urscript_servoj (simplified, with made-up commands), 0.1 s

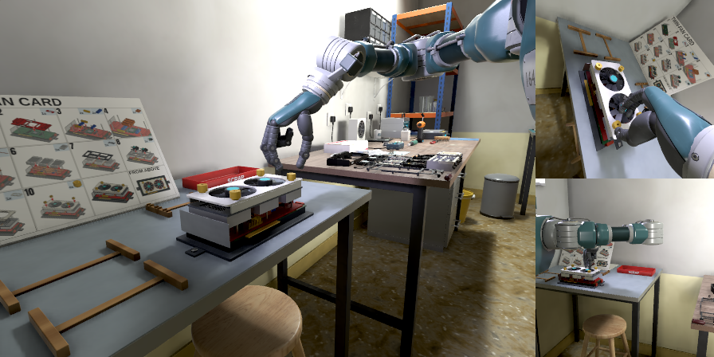R joints 90 63 -96 133 62 -56 42, 440 -100 118, 0 0 -100, 82 58 0, 27, tips 15 25 125, 24 68 125, 6 68 125, -10 41 65, -22 39 58. Torso joints 601. Base. Camera 206 418 213, 47 -86 -22, -88 -48 -3
servoj([1.5689, 1.1081, -1.6690, 2.3147, 1.0777, -0.9841, 0.7380])
rq_move(182)
set_thumb([0.015, 0.025, 0.125])
set_index([0.024, 0.068, 0.125])
set_middle([0.006, 0.068, 0.125])
set_ring([-0.010, 0.041, 0.065])
set_little([-0.022, 0.039, 0.058])
set_torso([0.601])
set_base([0.000, 0.000, 0.0000])

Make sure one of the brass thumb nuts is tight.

servoj([1.6030, 1.0315, -1.6492, 2.2120, 1.2555, -0.9398, 0.5156])
set_thumb([0.014, 0.026, 0.124])
set_index([0.023, 0.067, 0.125])
set_ring([-0.010, 0.040, 0.065])
set_little([-0.022, 0.040, 0.059])
set_base([0.000, 0.000, -0.0002])
